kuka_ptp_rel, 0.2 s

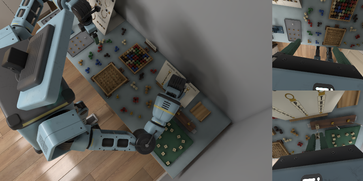R joints 74 38 -48 79 61 -105 17, 554 -323 161, 0 -1 -100, 19 -98 1, 15. L joints 107 47 -79 122 98 -100 75, 382 193 292, 0 0 -100, 0 -100 0, 110. Torso joints 487. Base. Camera 215 -527 1310, 17 29 -94, 82 -57 -3

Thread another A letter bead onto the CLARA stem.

R: PTP_REL {A1 -0.53, A2 0.27, A3 -1.78, A4 -0.66, A5 0.24, A6 2.44, A7 0.00}
R: GRIP(0.0)
L: PTP_REL {A1 0.09, A2 0.00, A3 0.06, A4 -0.02, A5 0.05, A6 -0.05, A7 -0.01}
